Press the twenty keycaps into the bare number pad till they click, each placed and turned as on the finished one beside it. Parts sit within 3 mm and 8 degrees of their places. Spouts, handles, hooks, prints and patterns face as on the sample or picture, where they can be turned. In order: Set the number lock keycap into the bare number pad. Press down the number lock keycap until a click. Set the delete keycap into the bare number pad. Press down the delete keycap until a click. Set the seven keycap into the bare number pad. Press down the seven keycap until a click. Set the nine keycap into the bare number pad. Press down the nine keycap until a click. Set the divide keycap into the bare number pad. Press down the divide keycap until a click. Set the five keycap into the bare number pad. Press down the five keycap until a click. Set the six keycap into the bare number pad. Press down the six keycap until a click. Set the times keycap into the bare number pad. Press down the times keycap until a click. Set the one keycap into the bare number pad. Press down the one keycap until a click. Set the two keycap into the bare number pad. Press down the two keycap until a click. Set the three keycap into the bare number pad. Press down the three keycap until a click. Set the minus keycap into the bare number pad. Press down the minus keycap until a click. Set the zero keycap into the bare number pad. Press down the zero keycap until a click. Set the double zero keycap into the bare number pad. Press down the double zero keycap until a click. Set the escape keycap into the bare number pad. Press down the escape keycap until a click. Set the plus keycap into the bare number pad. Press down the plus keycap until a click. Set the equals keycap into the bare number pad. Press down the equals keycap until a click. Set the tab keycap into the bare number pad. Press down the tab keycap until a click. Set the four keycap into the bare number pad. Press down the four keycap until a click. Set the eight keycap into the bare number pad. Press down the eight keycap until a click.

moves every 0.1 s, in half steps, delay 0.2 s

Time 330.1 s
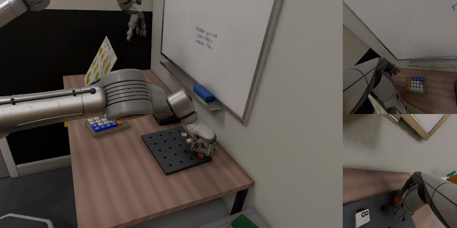C531 R540649426498600496591500460006t517535622i518566624m507547580r489543571e477561366 L465567532500600500461500408104t509510633i525388635m506387635r489387631e368528503

Rt500503499i500495498
R498498500500506500500m500500497r500500497
R498496500500514500500t500504499i500496499m500500497r500500497
R498496500500526500500t500504499m500500497r500500497e493510538
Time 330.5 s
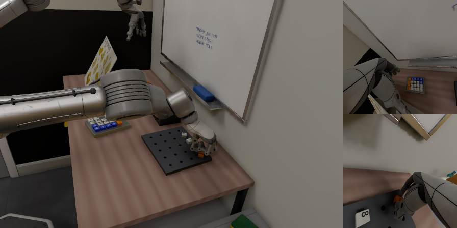C531 R540649426498600496591500460006t517534622i519565623m507547577r490543569e477561366 L465568532500600500461500408104t509510633i525388635m506387635r489387631e368528503

R498496498500534500500
R496498500500530500500t500504499m500501498r500501498
R496498500500520500500t500503499i500497499r500501499
Rt500501500i500499500m500500501r500500501
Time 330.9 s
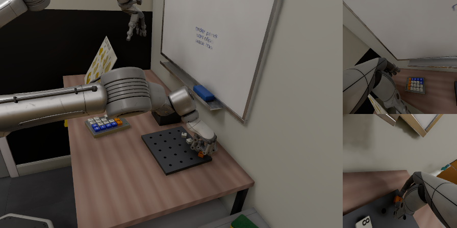C531 R540649426497600497583500445006t517534622i518565624m507547573r489543565e476562371 L465567532500600500461500408104t509510633i525388635m506387635r489387631e368528503

R498498498t500499500i500501500
hold
Rt500498500i500502500
hold
